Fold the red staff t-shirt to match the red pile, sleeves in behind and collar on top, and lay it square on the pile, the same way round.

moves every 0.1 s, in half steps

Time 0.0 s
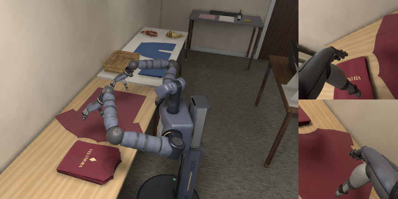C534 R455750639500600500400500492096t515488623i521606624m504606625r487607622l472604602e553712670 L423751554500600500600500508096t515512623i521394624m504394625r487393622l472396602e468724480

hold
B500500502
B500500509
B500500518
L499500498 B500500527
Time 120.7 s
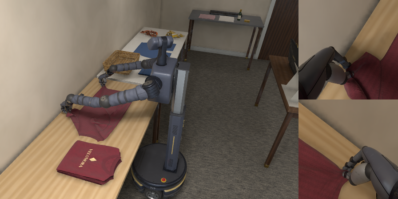C534 R400806744495600501404495527000t515534624i521549625m507549626r488547621l472549609e503756764 L348812644496600503570505429000t516463624i521450626m508451626r487453621l472452609e436749593

L500500500
hold
Ll500499500
Lt502477490i499508496m496503497r500494501l498494501
L502498499t500498498i500492500m497491500r499487501l497484501
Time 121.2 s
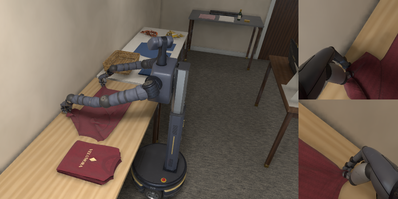C534 R400806744495600501404495527000t515534624i521549625m507549626r488547621l472549609e503756764 L348812644496600503570505429000t515462624i521449626m506450625r487450622l471448610e436749594

Lt500514500i500482500m498483500r500477501l499479501
Lt500519501i500480499m499478500r500483500l502480499
Li500484500r501492499l502489499
L500496500t500507501i500493500m499492500r501494499l502494499
L498474501500494500500m500499500
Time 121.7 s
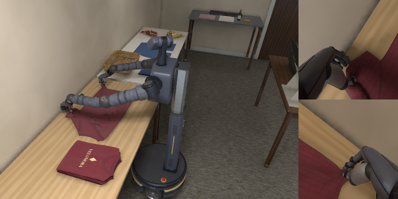C534 R400806744495600501404495527000t515534624i521549625m507549626r488547621l472549609e503756764 L348811644496600503571505430037t515479624i521427625m504427625r488430622l472426609e436749593

L496452501500488500500r500496500
L498452499500484500500e493480467
L501462498499482498500
L501470496499482498500
L502476491499480498500
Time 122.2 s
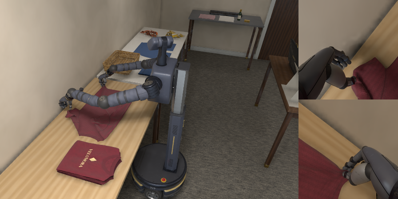C534 R400806744495600501404495527000t515534624i521549625m507549626r488547621l472549609e503756764 L348800643497600502581504442037t515479625i521428625m504428625r487427622l473425609e435745585

L505478486499480498500
L505478482499480498500
L506482478499480498500
L505486474499480496500
L509488471499480496500
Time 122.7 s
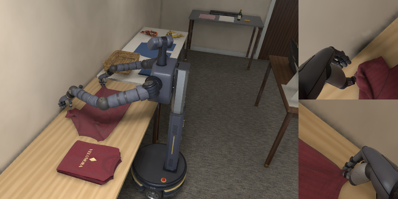C534 R400806744495600501404494527000t515534624i521549625m507549626r488547621l472549609e503756764 L349795637499600501591502459037t515479625i521428625m504428625r487427622l473425609e435743578

L510488468499480498500
L513492463498480499500
L513496463499482496500
L508498477499488498500
hold
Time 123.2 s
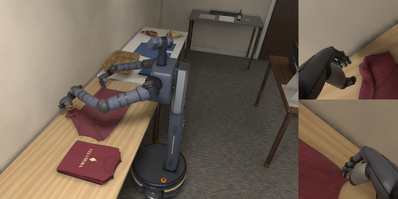C534 R400806744495600501404494527000t515534624i521549625m507549626r488547621l472549609e503756764 L352793629500600500596500474037t515479625i521428625m504428625r487427622l473425609e437742570

hold
hold
L497508503500496500500t500496500i500502500m500503500r500503500l500502500
L493516504500492500500t500494500i500505500m500505500r500505500l500505500
L491522505500488500500t500498500i500502500m500501500e493500521
